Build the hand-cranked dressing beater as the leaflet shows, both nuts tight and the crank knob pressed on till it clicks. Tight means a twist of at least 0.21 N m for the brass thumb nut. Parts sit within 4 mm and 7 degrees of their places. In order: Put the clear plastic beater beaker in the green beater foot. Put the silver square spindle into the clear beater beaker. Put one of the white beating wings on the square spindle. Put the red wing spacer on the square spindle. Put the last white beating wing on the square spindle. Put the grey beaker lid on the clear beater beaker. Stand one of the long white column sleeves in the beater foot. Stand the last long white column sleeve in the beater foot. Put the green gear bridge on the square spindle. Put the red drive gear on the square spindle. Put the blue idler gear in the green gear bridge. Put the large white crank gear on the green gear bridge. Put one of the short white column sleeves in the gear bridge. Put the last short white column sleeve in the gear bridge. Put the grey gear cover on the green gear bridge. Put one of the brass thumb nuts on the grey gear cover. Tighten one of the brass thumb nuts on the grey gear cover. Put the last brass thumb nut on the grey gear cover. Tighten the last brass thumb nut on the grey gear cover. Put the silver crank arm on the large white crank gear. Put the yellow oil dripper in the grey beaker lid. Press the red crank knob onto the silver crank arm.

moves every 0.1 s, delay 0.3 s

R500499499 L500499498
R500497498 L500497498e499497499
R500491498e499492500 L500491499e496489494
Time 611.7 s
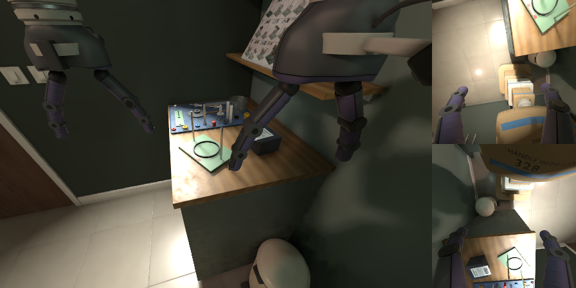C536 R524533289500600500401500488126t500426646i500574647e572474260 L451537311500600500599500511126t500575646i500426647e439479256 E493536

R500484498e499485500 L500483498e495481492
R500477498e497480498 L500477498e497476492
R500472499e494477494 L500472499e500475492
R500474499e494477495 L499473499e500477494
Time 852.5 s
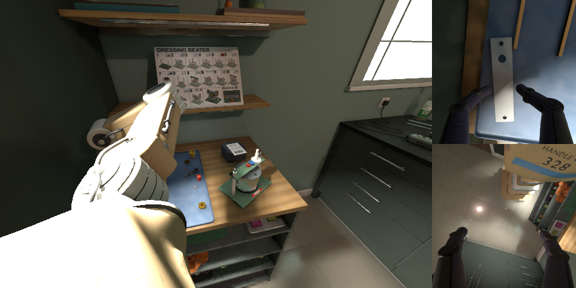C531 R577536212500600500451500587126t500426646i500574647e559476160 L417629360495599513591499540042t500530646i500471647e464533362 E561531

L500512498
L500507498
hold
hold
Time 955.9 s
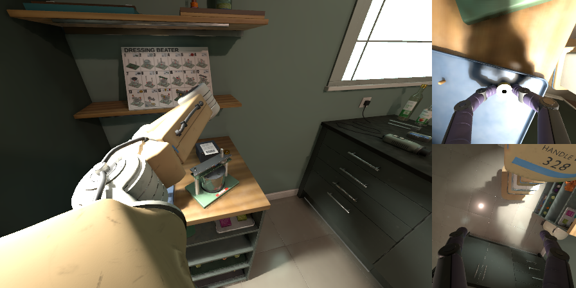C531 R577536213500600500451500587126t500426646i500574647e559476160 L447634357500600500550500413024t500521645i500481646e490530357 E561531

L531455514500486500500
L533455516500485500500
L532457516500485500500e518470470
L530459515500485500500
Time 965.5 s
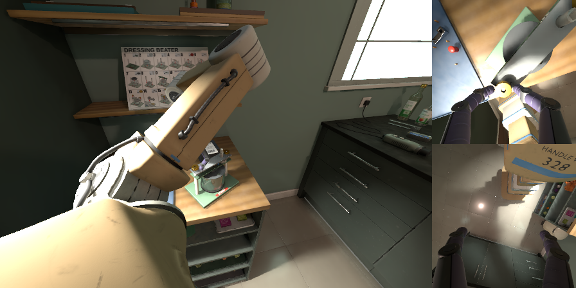C531 R577536213500600500451500587126t500426646i500574647e559476160 L480600372500600500600500508033t500525646i500475647e510505333 E561531

L500498499500446500500e495493498
L499499499500446501500
L499498499500446501500
L500498498500447500500
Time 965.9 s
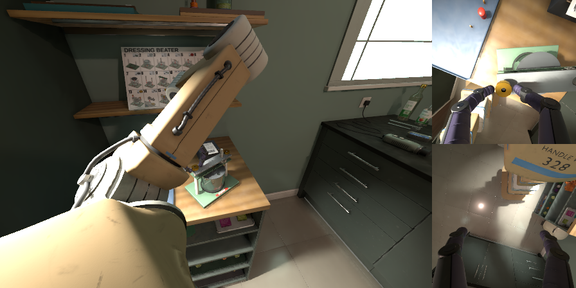C531 R577536213500600500451500587126t500426646i500574647e559476160 L480600372500600500562500579033t500525646i500475647e508502332 E561531

L500498498501446500500t500496500i500505500e493492498
L499498499501446500500
L500498499500461500500t500496500
Lt500498499i500505498
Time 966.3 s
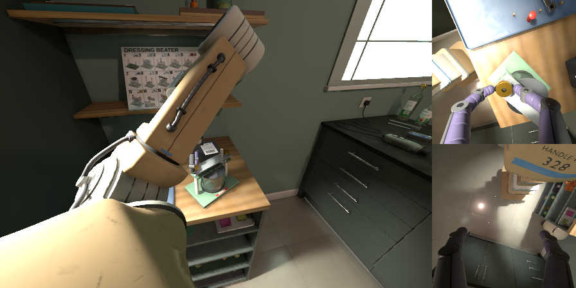C531 R577536213500600500451500587126t500426646i500574647e559476160 L480600372500600500484500599031t500524646i500476647e505499332 E561531

L500499498500512500500t500494498i500511496
L500498498500536500500t500490496i500516494
L499498499500550500500i500514495
L499498499500554500500t500489496i500515495e505505501
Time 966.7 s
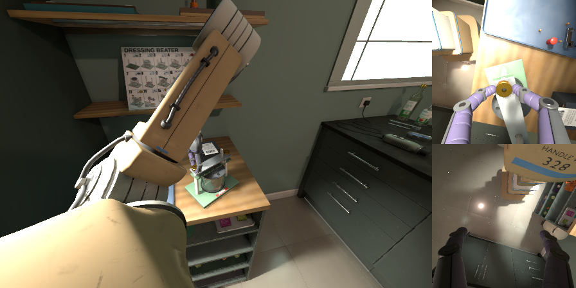C531 R577536213500600500451500587126t500426646i500574647e559476160 L480600372500600500459500591026t500522646i500480646e505498332 E561531

L499498499500555500500
L499498499501555500500t500490497
L500498499501553499500
L500498498500553500500
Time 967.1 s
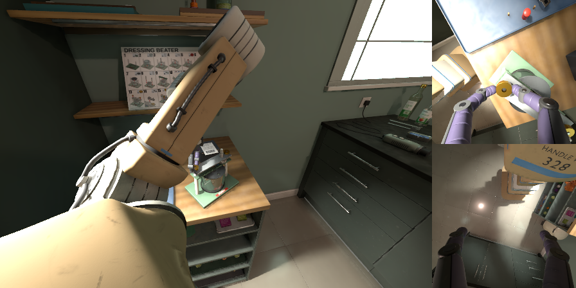C531 R577536213500600500451500587126t500426646i500574647e559476160 L480600372499600500536501593024t500521645i500480646e507501332 E561531

L499498499500555500500e504505501
L500498499500554500500
L500498499500555500500
L500498499500555500500
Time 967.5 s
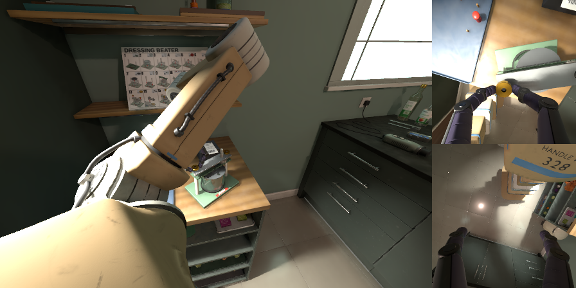C531 R577536213500600500451500587126t500426646i500574647e559476160 L480600372500600500592500539024t500521645i500480646e510504333 E561531

L500498499500554499500e502505502
L500498499500553499500
L500498499500554500500t500495499i500508498
L500498499500555500500t500499500i500500501
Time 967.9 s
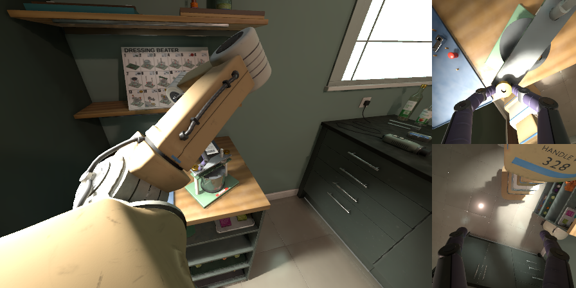C531 R577536213500600500451500587126t500426646i500574647e559476160 L480600372500600500591500459024t500521645i500480646e512507333 E561531

L500498498500542500500t500502500i500498500e501503502
L500498498500521500500t500502500i500497500
hold
hold
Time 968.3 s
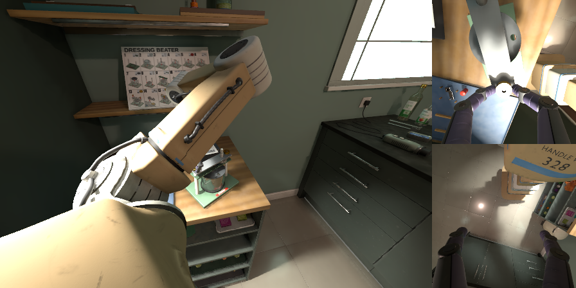C531 R577536213500600500451500587126t500426646i500574647e559476160 L480600372500600500539500408027t500522646i500478647e513509334 E561531

hold
Lt500501500i500499500
hold
Lt500501500
Lt500501500
hold
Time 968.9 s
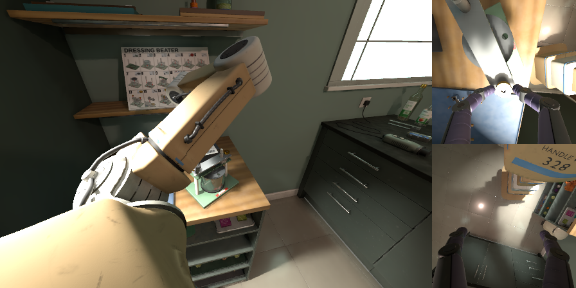C531 R577536213500600500451500587126t500426646i500574647e559476160 L480600372500600500534500406033t500525646i500475647e513509334 E561531

hold
L499499499500498500500
L499499499500496500500
L500498498500483500500
L500498498500463500500
L500498498500450500500
L499498499501446500500
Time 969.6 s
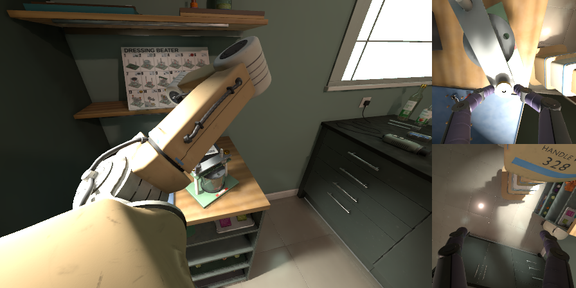C531 R577536213500600500451500587126t500426646i500574647e559476160 L480600372500600500540500408033t500525646i500475647e513509334 E561531

L499499499501447500500e495492497
L500498498500447500500
L500498498500447500500
L499498499500446500500
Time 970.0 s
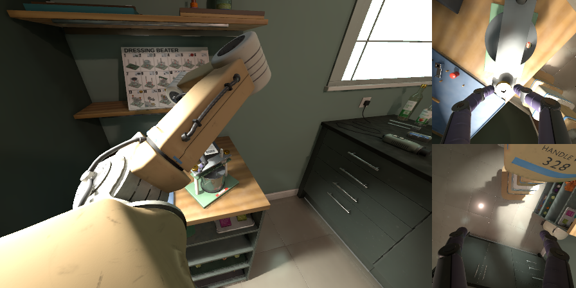C531 R577536213500600500451500587126t500426646i500574647e559476160 L480600372500600500591500460033t500525646i500475647e511506333 E561531

L499499498500445500500
L500498498500446500500e495492498
L500498499501446500500
L499498499500446500500
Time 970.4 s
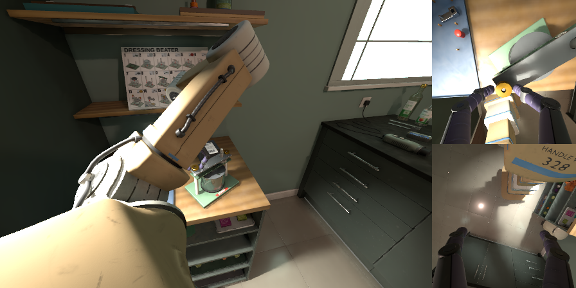C531 R577536213500600500451500587126t500426646i500574647e559476160 L480600372500600500592500539033t500525646i500475647e509504333 E561531

L499498499500446500500
L500499498500446501500e495493497
L500499498500445501500t500496500i500505499
L500498499500445500500
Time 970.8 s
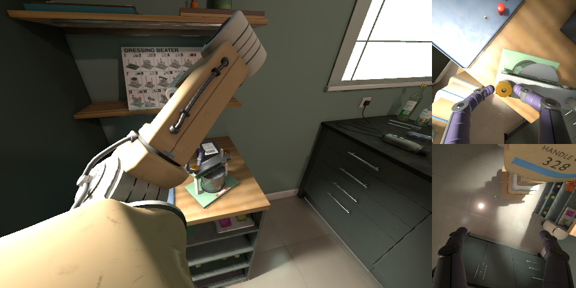C531 R577536213500600500451500587126t500426646i500574647e559476160 L480600372500600500536500593033t500525646i500475647e507501332 E561531

L500498499500459500500t500496500i500504500
L499498498500485500500t500498499i500504499
L499498498500512500500t500494498i500510497
L500498498500536500500t500490496i500516494
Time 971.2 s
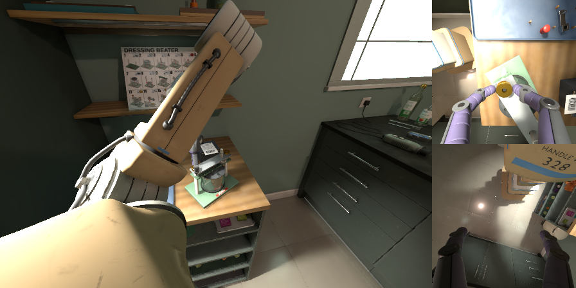C531 R577536213500600500451500587126t500426646i500574647e559476160 L480600372500600500458500591028t500523646i500478646e504498332 E561531

L500498499500550500500i500515495
L499498499501554500500t500489497i500515495e505505501
L499498499501554499500
L500498499500555500500
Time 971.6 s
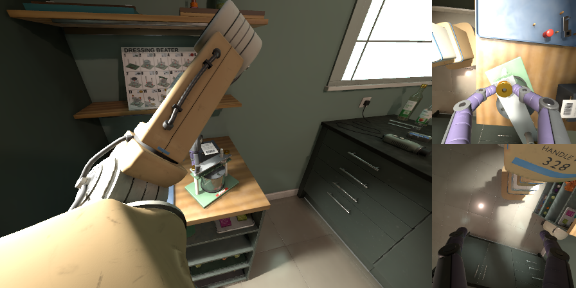C531 R577536213500600500451500587126t500426646i500574647e559476160 L480600372499600500485500599025t500522645i500480646e506500332 E561531

L500498499500554500500
L500498498500554500500
L500498498500555500500e504505500
L500498498500554500500
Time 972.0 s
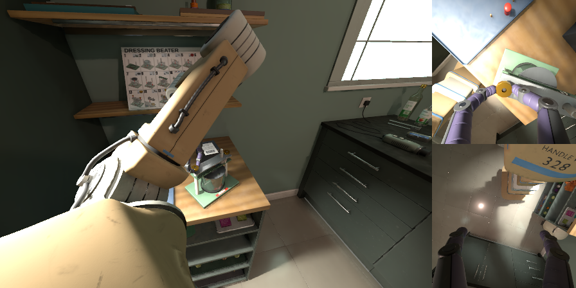C531 R577536213500600500451500587126t500426646i500574647e559476160 L480600372500600500562500579024t500521646i500480646e509503333 E561531

L499498499500554499500
L500498499500553499500
L500498498500554500500
L500498498500555500500e504506501
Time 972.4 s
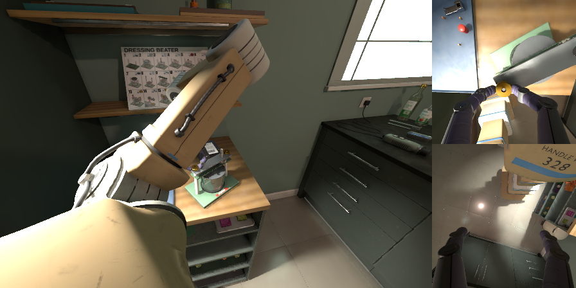C531 R577536213500600500451500587126t500426646i500574647e559476160 L480600372500600500600500508024t500521646i500480646e511505333 E561531

L500498499500554500500t500495498i500508497
L499498498500555500500t500501500i500501500
L500498498500542500500t500502500i500498500
L500498499500519499500t500503500i500497500
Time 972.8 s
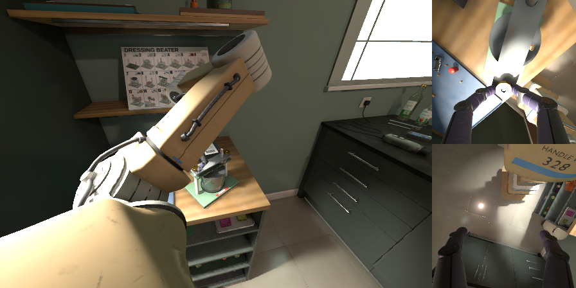C531 R577536213500600500451500587126t500426646i500574647e559476160 L480600372500600500575500434024t500521646i500479646e513508334 E561531

hold
hold
L499499498500500500500t500501500i500499500
hold
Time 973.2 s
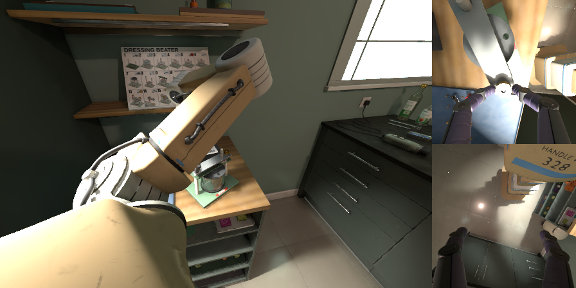C531 R577536213500600500451500587126t500426646i500574647e559476160 L480600372500600500535500406030t500523646i500477647e513510334 E561531

Lt500501500
L500498499500498500500
L500498498500495500500
L500499498500483501500
L499499498500464501500e498494497
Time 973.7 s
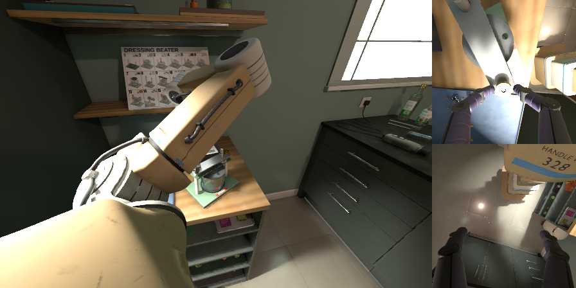C531 R577536213500600500451500587126t500426646i500574647e559476160 L480600372500600500535500406032t500525646i500476647e513510334 E561531

L499498499501451500500
L500498499501447500500
L500498498500445500500
L499498498500447500500e495492498
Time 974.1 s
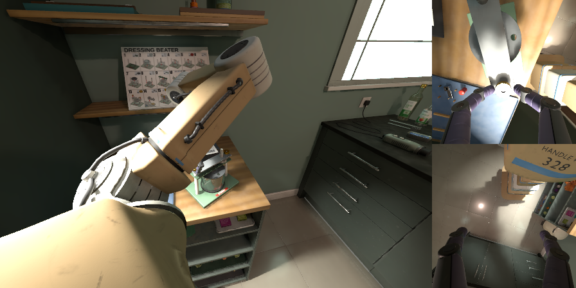C531 R577536213500600500451500587126t500426646i500574647e559476160 L480600372500600500567500426033t500525646i500476647e512508334 E561531

L499498498500446500500
L500498499500446500500
L500498499500446500500
L500498499501445500500
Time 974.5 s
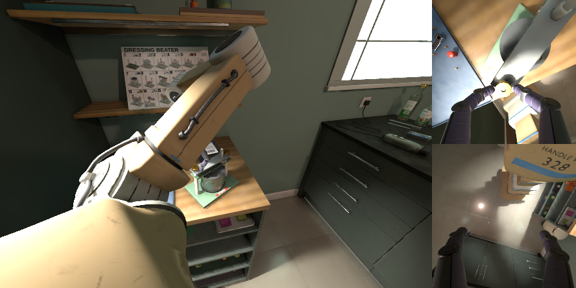C531 R577536213500600500451500587126t500426646i500574647e559476160 L480600372500600500600500499033t500525646i500476647e510505333 E561531

L499498498501446500500e495492498
L499499498500445500500
L500499498500446500500
L500498499500446500500e494493498
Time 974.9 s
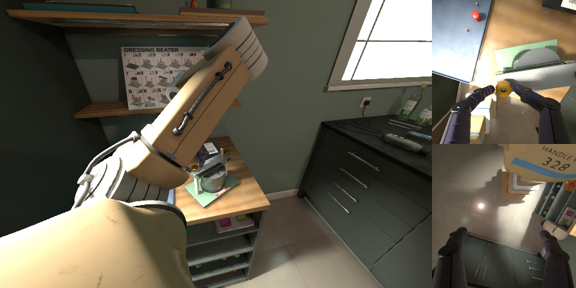C531 R577536213500600500451500587126t500426646i500574647e559476160 L480600372500600500569500572033t500525646i500476647e508502332 E561531

L500498499500447500500t500495500i500505500
L499498499500445500500
L499498499500460500500
L500498498500484500500t500498499i500504498
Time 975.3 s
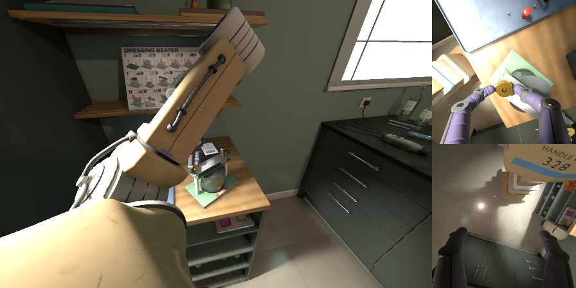C531 R577536213500600500451500587126t500426646i500574647e559476160 L480600372500600500495500600033t500525646i500476647e505499332 E561531

L500498498500512500500t500494497i500510496
L500498498500536500500t500490496i500515494e504504500
L499498499500550500500i500513495
L499498499500554500500t500489497i500514496
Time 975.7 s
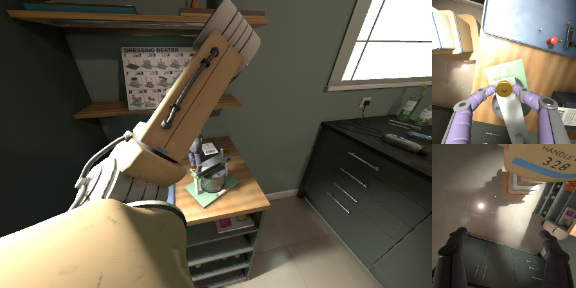C531 R577536213500600500451500587126t500426646i500574647e559476160 L480600372500600500454500589026t500523646i500479646e505499332 E561531

L500498499500555500500e506506501
L500498498501553500500t500490497i500514495
L499498498501554500500i500515495
L500498498500554500500
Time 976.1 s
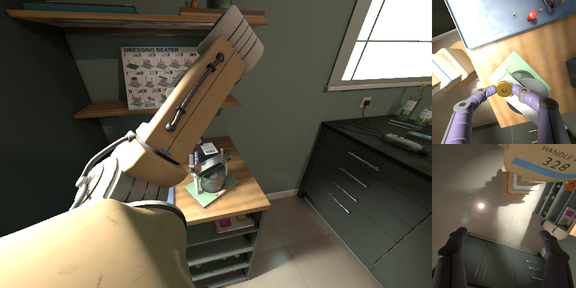C531 R577536213500600500451500587126t500426646i500574647e559476160 L480600372500600499526501597024t500521645i500480646e507501332 E561531

L500498499500554500500e504506502
L500498499500554500500
L500498498500554500500
L500498498500554500500
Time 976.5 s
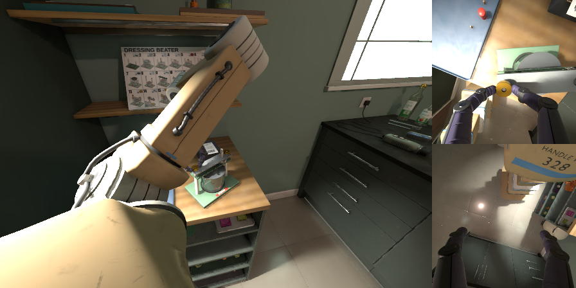C531 R577536213500600500451500587126t500426646i500574647e559476160 L480600372500600500588500547024t500521645i500480646e510504333 E561531

L500498499500554499500e502505502
L500498499500553499500
L500498498500554500500t500496499i500508498
L500498498500554500500t500500499i500501500
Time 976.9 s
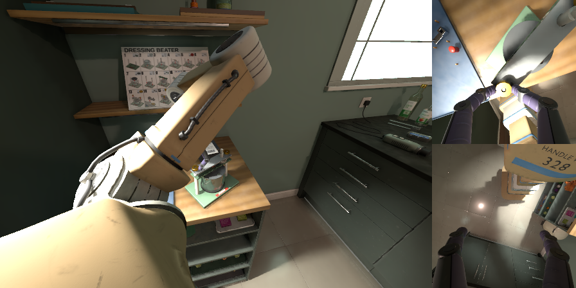C531 R577536213500600500451500587126t500426646i500574647e559476160 L480600372499600500595501468024t500520645i500480646e512507333 E561531

L500498498500542500500t500502500i500498500
L500498499500520500500t500503500i500497500e499500501
hold
hold
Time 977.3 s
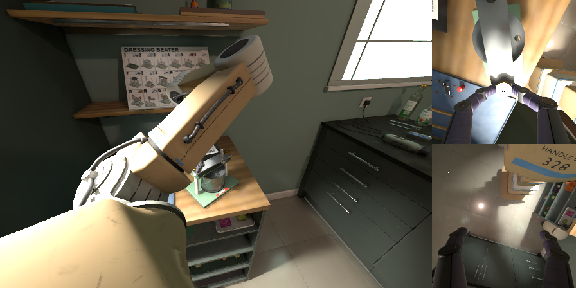C531 R577536213500600500451500587126t500426646i500574647e559476160 L480600372500600500544500410026t500521645i500478647e514510334 E561531

L499499498500500500500
Lt500501501
L499498499
L499498499500498500500t500501500
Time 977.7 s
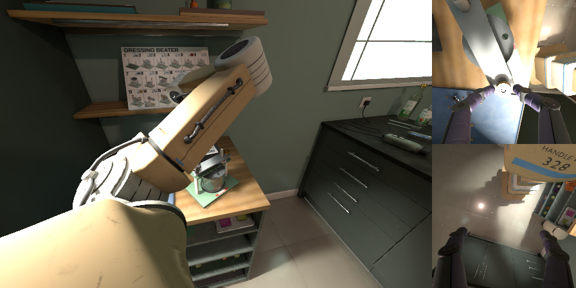C531 R577536213500600500451500587126t500426646i500574647e559476160 L480600372500600500534500406031t500524646i500476647e513510334 E561531

L499498498500496500500
L499499498500483500500
L500498499500463500500
L500498499501451500500
L500498498501446500500
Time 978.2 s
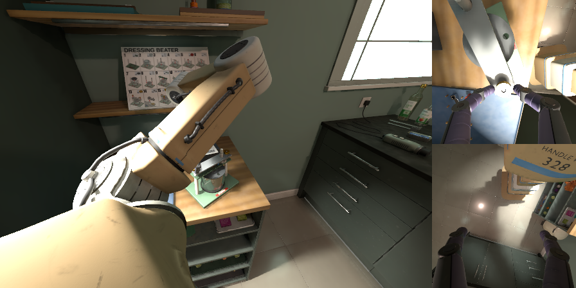C531 R577536213500600500451500587126t500426646i500574647e559476160 L480600372500600500540500408032t500525646i500476647e513509334 E561531

L500499498500445500500e495492498
L499499498500446500500
L499498498500447500500
L500498499500446500500
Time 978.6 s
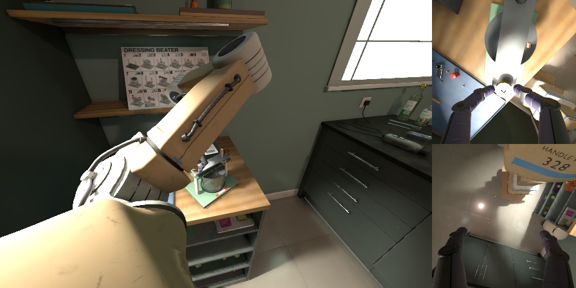C531 R577536213500600500451500587126t500426646i500574647e559476160 L480600372500600500591500460033t500525646i500476647e511507333 E561531

L500498499501447500500e495492498
L500498498501446500500
L499498498500446500500
L499499499500447500500
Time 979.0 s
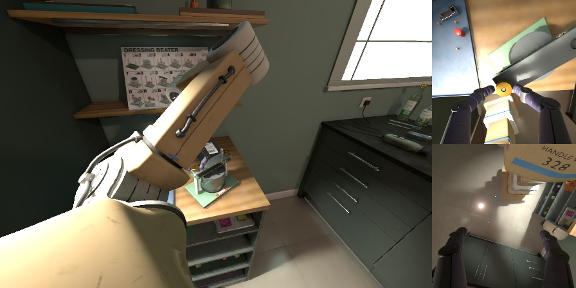C531 R577536213500600500451500587126t500426646i500574647e559476160 L480600372500600500592500538033t500525646i500476647e509503333 E561531

L500498499500446500500
L500498498500446500500e493493498
L499498498500446500500t500496500i500505500
L499498499500447500500
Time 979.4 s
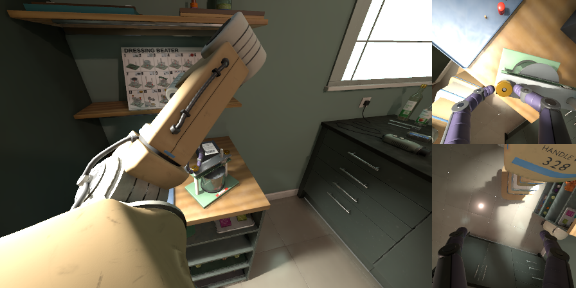C531 R577536213500600500451500587126t500426646i500574647e559476160 L480600372500600500535500594033t500525646i500476647e507501332 E561531

L500498499500459500500t500496500
L500498499500484500500t500498499i500504498
L500498498500512500500t500494498i500510496
L500499498500536500500t500490496i500515494e504503500
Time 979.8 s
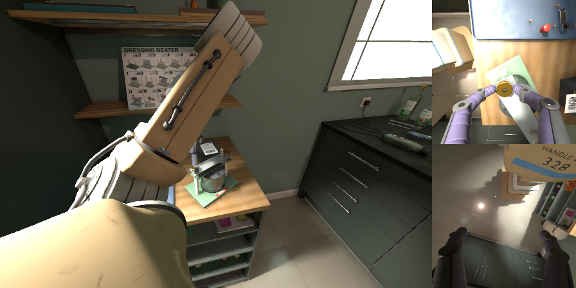C531 R577536213500600500451500587126t500426646i500574647e559476160 L480600372500600500458500591027t500523646i500479647e504498332 E561531

L499498499500550500500i500514495
L499498499500554500500t500489496i500514495
L500498499501554500500i500515495
L500498499501553500500t500490497
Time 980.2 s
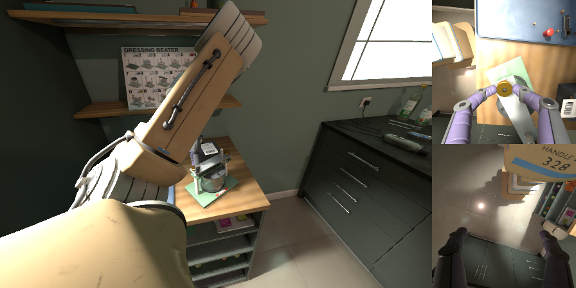C531 R577536213500600500451500587126t500426646i500574647e559476160 L480600372500600500485500599024t500522645i500481646e506500332 E561531

L499498498500554500500e504505501
L499498499500555500500
L500498499500555500500
L500498498500554500500
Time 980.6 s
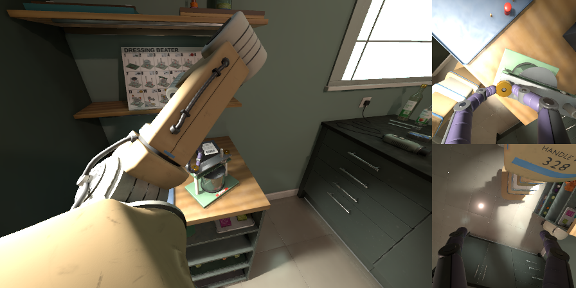C531 R577536213500600500451500587126t500426646i500574647e559476160 L480600372500600500561500579024t500521645i500480646e509503332 E561531

L500498498500554499500
L500498499500554499500e503504501
L500498499500554500500
L500498498500554500500
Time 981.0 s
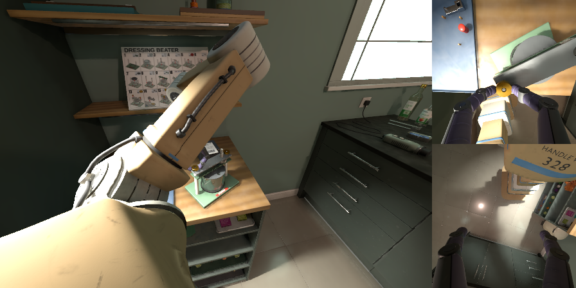C531 R577536213500600500451500587126t500426646i500574647e559476160 L480600372500600500600500509024t500521645i500480646e511506333 E561531

L500498498500554500500t500495499i500508498
L500498498500555500500t500501500i500501500e502505502
L500498498500542499500t500502500i500498500
L500498498500521499500t500503500i500498500
